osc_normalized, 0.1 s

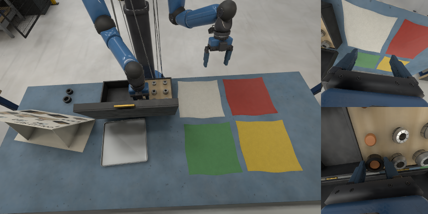R 555 10 99, 9 0 -100, 0 100 0, 52. L 444 405 224, 34 0 -94, 0 100 0, 94. Base. Camera 958 106 788, -46 0 -89, 8 100 -4

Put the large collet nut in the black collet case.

[0.000, 0.000, 0.000, 0.000, 0.000, 0.000, -0.32, 0.000, 0.000, 0.000, 0.000, 0.000, 0.000, -1.00, 0.000, 0.000, 0.000]
